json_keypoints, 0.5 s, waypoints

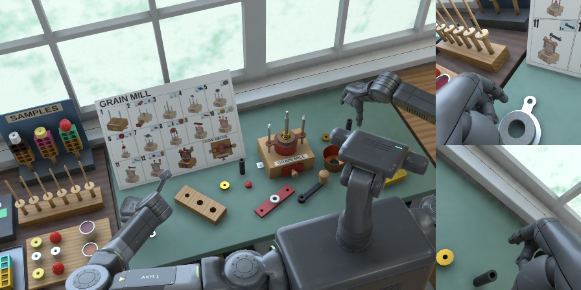R 587 -291 109, 1 4 -100, 100 9 1, 60, tips 15 -4 125, 17 98 126, 6 44 88, -10 40 66, -21 39 59. L 460 413 45, 24 -18 -95, -61 -79 0, 51, tips 15 -2 124, 15 -92 125, 6 -43 74, -10 -41 66, -21 -40 59. Base. Camera -461 348 1387, 63 -12 -77, -27 -96 -7
{"right": {"points": [586.3, -296.0, 228.7, 547.3, -294.6, 108.3, 627.4, -287.7, 109.3], "thumb": [15.0, -4.0, 124.9], "index": [17.5, 98.4, 126.2], "middle": [5.9, 44.4, 88.3], "ring": [-9.5, 40.0, 65.6], "little": [-21.3, 38.5, 59.0]}, "left": {"points": [430.8, 435.2, 159.1, 438.1, 385.2, 44.7, 480.9, 441.2, 44.7], "thumb": [15.1, -1.9, 124.2], "index": [15.1, -91.7, 125.5], "middle": [6.1, -43.1, 74.3], "ring": [-9.6, -40.5, 65.6], "little": [-21.1, -39.6, 59.2]}, "base": [0.0, 0.0, 0.000]}

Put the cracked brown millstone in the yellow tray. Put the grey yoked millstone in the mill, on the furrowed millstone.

{"right": {"points": [586.3, -295.9, 228.7, 541.8, -295.0, 108.2, 633.0, -287.2, 109.3], "thumb": [15.0, -11.8, 123.2], "index": [15.7, 105.8, 124.2], "middle": [6.0, 43.3, 74.9], "ring": [-9.6, 40.3, 65.1], "little": [-21.1, 38.6, 59.1]}, "left": {"points": [430.8, 435.2, 159.1, 438.1, 385.2, 44.7, 481.0, 441.3, 44.7], "thumb": [15.1, -1.8, 124.2], "index": [15.2, -92.3, 125.2], "middle": [6.1, -43.1, 74.2], "ring": [-9.7, -40.4, 65.0], "little": [-20.9, -39.6, 59.3]}, "base": [0.2, -0.1, 0.000]}
